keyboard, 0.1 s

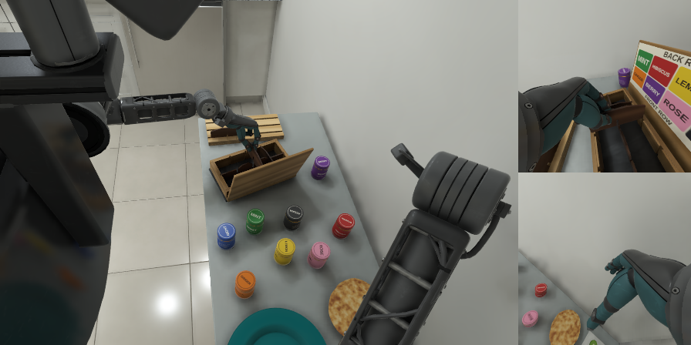R 337 459 274, 4 99 10, 92 -7 39, 96, tips 15 -12 123, 21 106 124, 4 106 125, -13 107 122. L 42 824 749, 26 92 -28, -86 9 -50, 0, tips 16 -40 125, 24 -54 126, 7 -54 125, -10 -43 56. Base. Camera 943, 7 79 61, 100 -8 0

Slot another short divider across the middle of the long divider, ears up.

L> f3
